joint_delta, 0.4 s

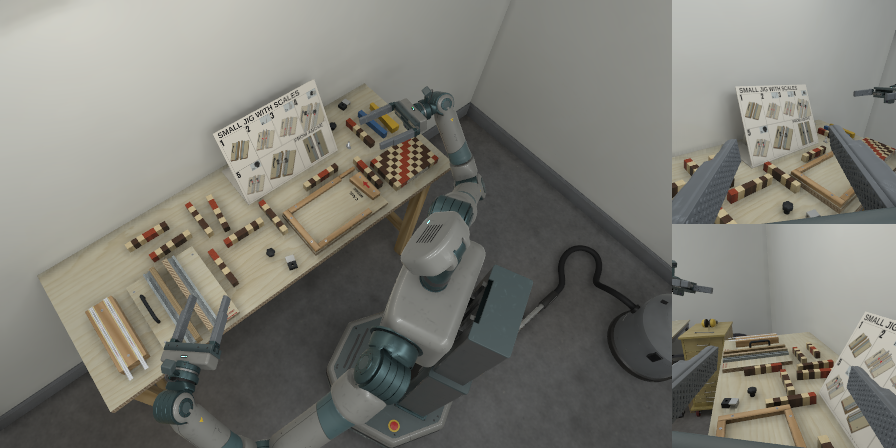R joints -10 46 59 118 -53 82 -27, 403 -456 304, 60 80 -7, 78 -60 -19, 128. L joints 30 43 13 114 -64 77 -12, 540 269 347, 30 -95 -8, -90 -31 30, 88. Torso joints 698. Base. Camera 106 477 1472, 19 -43 -88, -90 -44 2

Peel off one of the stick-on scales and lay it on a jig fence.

L445566533449411515435444
